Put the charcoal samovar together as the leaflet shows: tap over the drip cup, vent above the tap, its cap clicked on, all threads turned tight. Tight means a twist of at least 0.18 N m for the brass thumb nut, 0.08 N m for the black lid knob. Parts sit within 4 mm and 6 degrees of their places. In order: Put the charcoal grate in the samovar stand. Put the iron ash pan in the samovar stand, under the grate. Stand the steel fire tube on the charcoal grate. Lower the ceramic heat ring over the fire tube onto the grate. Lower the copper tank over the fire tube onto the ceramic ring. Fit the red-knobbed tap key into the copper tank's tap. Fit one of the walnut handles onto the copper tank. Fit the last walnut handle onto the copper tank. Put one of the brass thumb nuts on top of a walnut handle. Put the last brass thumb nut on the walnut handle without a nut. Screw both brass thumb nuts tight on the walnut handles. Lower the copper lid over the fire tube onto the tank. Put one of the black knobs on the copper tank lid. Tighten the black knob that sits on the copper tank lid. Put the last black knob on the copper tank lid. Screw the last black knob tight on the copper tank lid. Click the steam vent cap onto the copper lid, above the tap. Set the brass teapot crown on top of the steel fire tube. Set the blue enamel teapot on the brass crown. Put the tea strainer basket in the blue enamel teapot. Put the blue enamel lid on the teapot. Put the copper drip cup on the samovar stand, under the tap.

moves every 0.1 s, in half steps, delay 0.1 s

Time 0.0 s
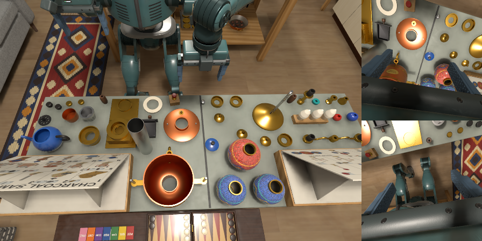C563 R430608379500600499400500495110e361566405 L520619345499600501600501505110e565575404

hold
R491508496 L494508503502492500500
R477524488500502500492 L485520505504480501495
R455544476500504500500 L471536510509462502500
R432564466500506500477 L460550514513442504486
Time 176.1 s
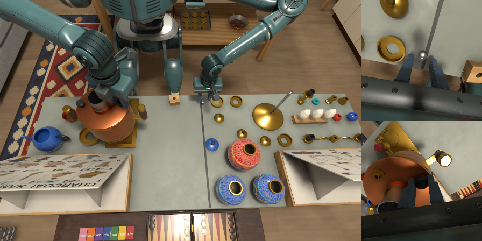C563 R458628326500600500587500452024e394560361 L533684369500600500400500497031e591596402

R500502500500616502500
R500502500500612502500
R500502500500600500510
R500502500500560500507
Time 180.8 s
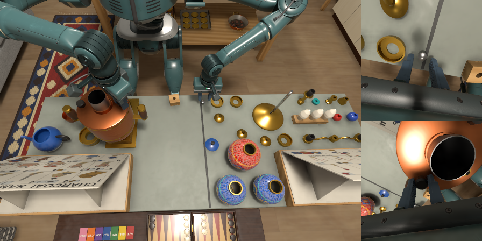C563 R458628326500600500432500573024e390573357 L533684369500600500400500497031e591596402

R500502500500618500500e503480506
R500502500500618502500
R500502500502616502500
R500502500500616500500
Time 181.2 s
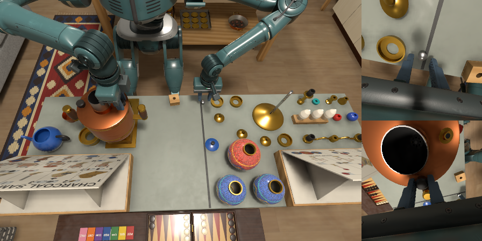C563 R458628326500600500515500599024e391569358 L533684369500600500400500497031e591596402

R500502500500618500500
R500502500500618502500e507478507
R500502500500618502500
R498502500500616502500
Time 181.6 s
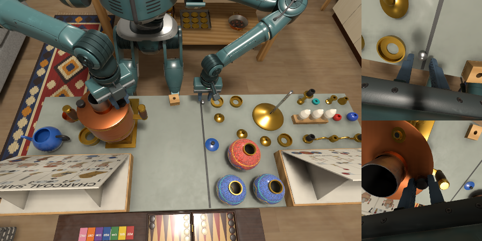C563 R458628327500600500587500550024e392565359 L533684369500600500400500497031e591596402

R498502498500616502500
R498502498500618502500e510474510
R498502498500618502500
R498502500500618502500
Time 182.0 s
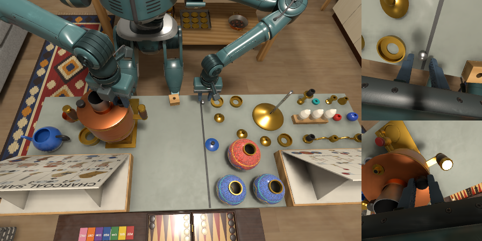C563 R459628327500600500593500464024e393560361 L533684369500600500400500497031e591596402

R498502500500618502500
R498502500500616502500
R498502500502606502510
R498502500502564502507
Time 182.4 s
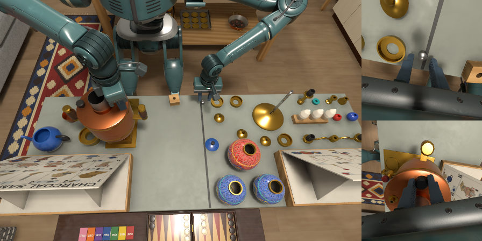C563 R459628326500600500530500405024e396555363 L533684369500600500400500497031e591596402

R500502498500522500500
hold
R500498500500492500500
R500498502500450500500
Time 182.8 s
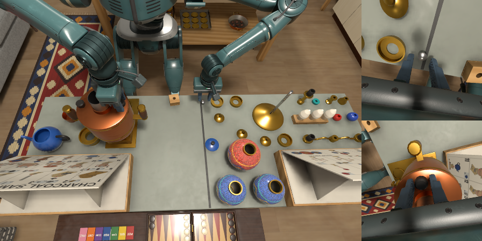C563 R458629326500600500501500400031e397554364 L533684369500600500400500497031e591596402

R500500500500408500500e491516494
R500500500500388500500
R500500500500386500500
R500500500500386500500
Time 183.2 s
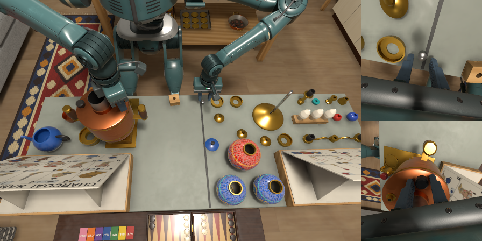C563 R458628326500600500557500418031e395557363 L533684369500600500400500497031e592596402

R500500500500384498500
R500500500500384498500
R500500500500386500500e495518493
R502500500500386500500
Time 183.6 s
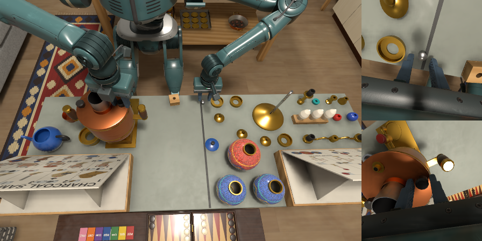C563 R458628326500600500600500491031e392563360 L533684369500600500400500497031e592596402

R502500502500386500500
R500500500500386498500
R500500500500384498500e495516495
R500502500500384500500
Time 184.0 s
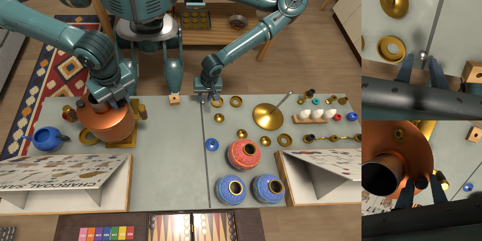C563 R458628326500600500571500571031e391567359 L533684369500600500400500497031e592596402

R500500500500384500500
R500500500500386498500
R500500500500386498500e497512496
R500500500500386500500
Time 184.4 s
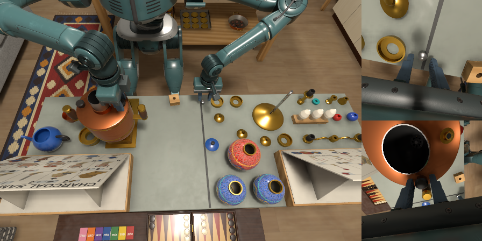C563 R458628326500600500491500600031e390571358 L533684369500600500400500497031e592596402

R500500500500386500500
R500500500500386500500
R500500500500384500500
R500500500500384500500e500508498
